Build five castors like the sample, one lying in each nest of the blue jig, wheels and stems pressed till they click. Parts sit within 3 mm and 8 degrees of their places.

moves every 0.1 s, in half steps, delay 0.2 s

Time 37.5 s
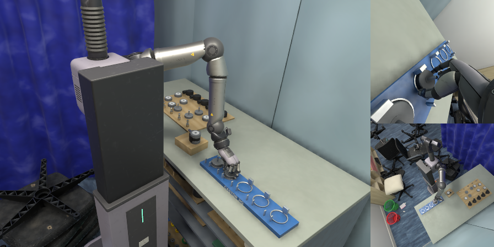C530 R550681464500600500563500422032t513509605i512570605m505537553r492536547e523566497

R486406538504506494500t500494500i500506500m500499505r500499504
R476410572506508492500m500498506e456422576
R466426600506508492500m500499506r500499505
R460446620506510492500m500500505r500499504
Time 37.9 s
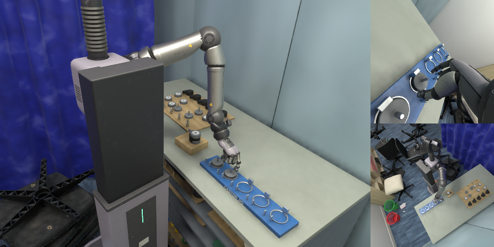C530 R549670468502600502561500421039t513504605i512575606m505537555r492535549e520557501

R456456628506510492500m500501504r500499504
R456462630508510492500
R454466630508510492500
R454474632508510490500
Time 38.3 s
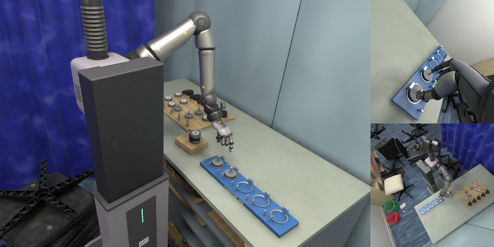C530 R543660487507600505556500417042t513502605i512576605m505536561r492534554e511547517

R453484636506510490500
R453492638506510490500
R453496638506510492500
R453498636506510492500
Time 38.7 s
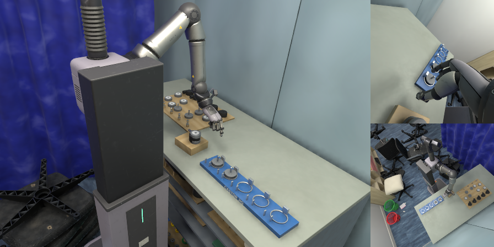C530 R537656509513599508552500414042t513502605i512576605m505537562r492534555e502541526

R453500636506510492500
R453504636506510490500
R453510636506510490500
R452518634506510490500
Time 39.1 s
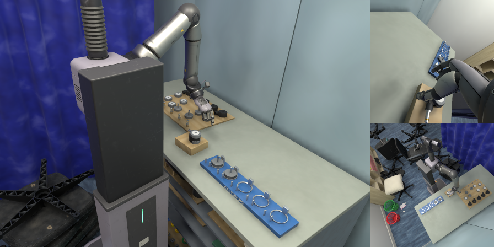C530 R529656531519598509547500412042t513502605i512576605m505537562r492534555e502542528

R452528634506510490500e514574550
R452532632506510490500e510586556
R452534632506510490500e508596554
R452526632506510490500e506602550
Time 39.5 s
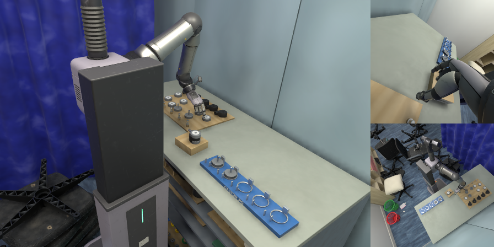C530 R522659553525596511542500409042t513502605i512576605m505537562r492534555e505551534

R452520632506510490500
R454520628504510490500
R458528616504510490500
R468538582504508492500
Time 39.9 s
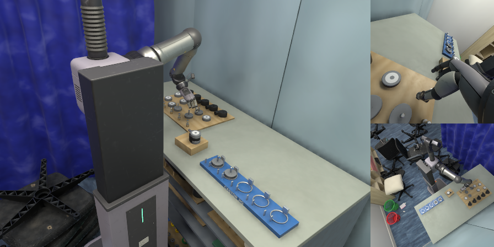C530 R515664575531594512536500407042t513502605i512576605m505537562r492534555e506567543

R480544548
R490534520502502496500
hold
hold
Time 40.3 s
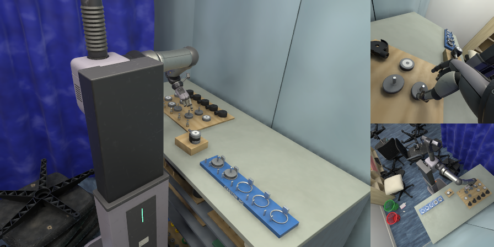C530 R510670588535593512532500405042t513502605i512576605m505537562r492534555e504588547

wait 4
R500498498
hold
hold
R500510498
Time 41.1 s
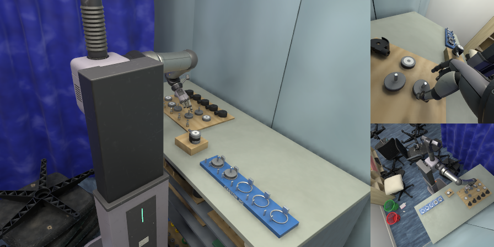C530 R510672589535593512532500405042t513502605i512576605m505537562r492534555e503591547

R498524498
R498544498
R498556498t500503500i501498500e484542506
R498554498i501496500e482538508
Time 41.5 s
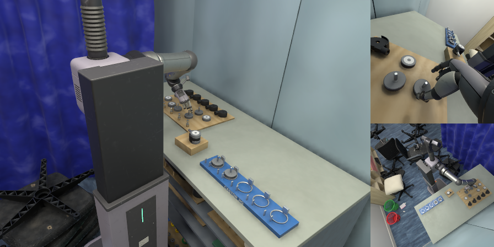C530 R510674589535593512532500405042t513502605i512576605m505537562r492534555e503593547

R498542498t500502500i500498500e484528508
R498526500t500504500i500496500
Rt500511500i500489500m500500498r500500498
Rt500501500i500497500m499500500r500501500
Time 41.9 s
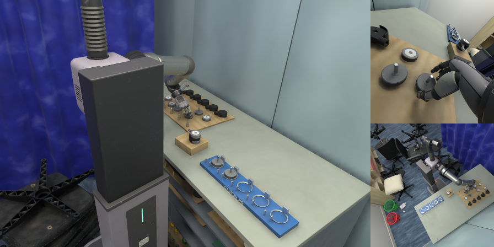C530 R510682589535593512532500405038t513504605i513573605m505537562r492534555e501599548

Rt500501500i500498500m500500501r500500501
Rt500501500i500497500m500500501r500500501
Rt500509499i501489499m500500499r500500499
Rt501516498i502483497m500500497r500500497
Rt501517498i502483497
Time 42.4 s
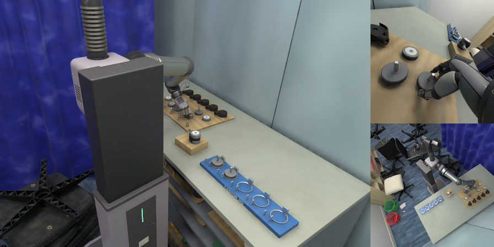C530 R510683589535593512532500405032t513508605i513569606m505537562r492534555e500600549

Rt501519497i501482496m500500497r500500498
Rm500500497r500500498
Rr500500498
Rm500500497r500500498
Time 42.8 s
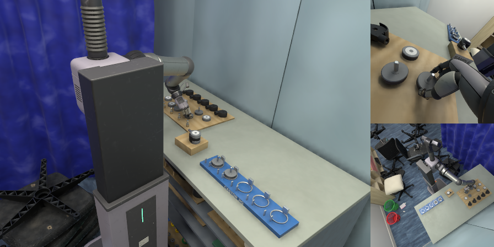C530 R510683589535593512532500405029t513510605i513566605m505537559r492534553e500600549

hold
Rm500500498r500500498
R498488498m500500498r500500498
R498468498
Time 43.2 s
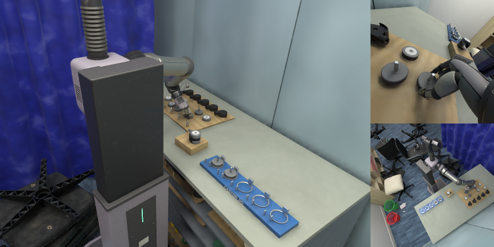C530 R510683589535593512532500405029t513510604i512566605m505537556r492534550e500600549

R502440492
R508410480500496500500m500501498r500501499
R520402456500494500500
R536412424500492500500
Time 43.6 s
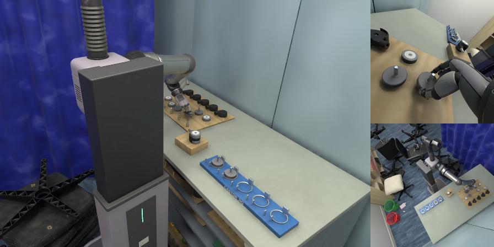C530 R510678588535593512532500405029t513510604i512566605m505537554r492534549e501596548

R548436396500492500500
R556460378498492500500r500501499e516378456
R558472372498492500500e506388456
R558474370498492500500e498398456
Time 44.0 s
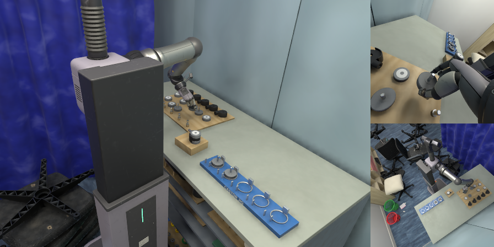C530 R516665577535593515537501407029t513510604i512566605m505538552r492535548e508577543

R556470370500492500500e494406452
R556468370500494500500e490414452
R554468370498494500500e486422454
R552472370498492500500e486434458
